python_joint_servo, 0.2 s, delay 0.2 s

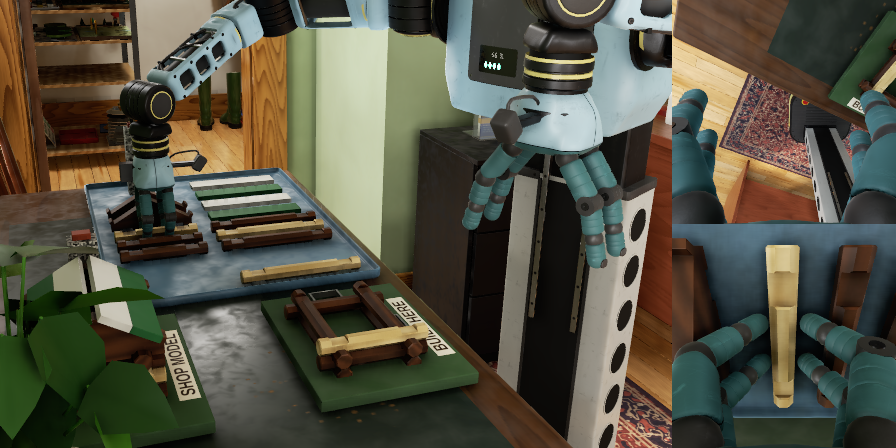R joints 84 79 -112 84 92 -63 -58, 422 -505 22, 0 0 -100, 44 90 0, 23, tips 19 -19 131, 19 20 131, -19 20 131, -19 -19 131. L joints 101 52 -91 92 -83 97 -50, 507 262 255, 0 0 -100, 0 -100 0, 112, tips 19 66 131, 19 -66 131, -19 -66 131, -19 66 131. Torso joints 695. Base. Camera 1165 617 527, -68 -64 -35, -69 72 1
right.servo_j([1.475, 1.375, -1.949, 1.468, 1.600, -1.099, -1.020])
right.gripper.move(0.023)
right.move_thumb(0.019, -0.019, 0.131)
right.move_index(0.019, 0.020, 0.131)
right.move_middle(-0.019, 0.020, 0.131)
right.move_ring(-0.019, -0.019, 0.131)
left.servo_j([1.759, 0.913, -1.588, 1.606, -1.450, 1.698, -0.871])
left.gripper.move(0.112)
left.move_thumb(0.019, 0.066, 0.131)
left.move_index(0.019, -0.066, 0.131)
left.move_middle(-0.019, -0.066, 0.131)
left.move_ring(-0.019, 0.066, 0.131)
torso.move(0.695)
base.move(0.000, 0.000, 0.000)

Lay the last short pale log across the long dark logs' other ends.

right.gripper.move(0.002)
right.move_thumb(0.019, -0.011, 0.129)
right.move_index(0.019, 0.009, 0.128)
right.move_middle(-0.019, 0.008, 0.128)
right.move_ring(-0.019, -0.007, 0.128)
